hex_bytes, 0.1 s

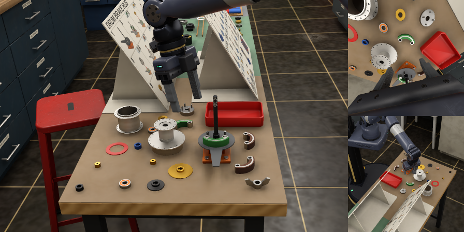R -3 472 933, 19 97 -16, 64 0 77, 74. Camera 573, -3 48 88, 100 7 0

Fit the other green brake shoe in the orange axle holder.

89781F7F887C7F9A0A549
